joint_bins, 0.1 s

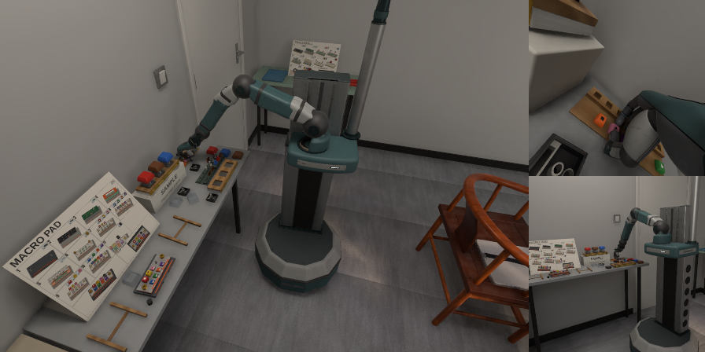R joints 96 62 82 -5 0, 1 -676 755, 0 -5 -100, -11 -99 5, 4, tips 17 32 106, 18 60 108, 7 43 73. Torso joints 617. Base. Camera 1105 -23 1691, -74 -14 -65, -19 98 1

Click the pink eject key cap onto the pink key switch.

128 127 128 129 128 0 128 129 127 128 127 127 128 128 128 128 128 128 128
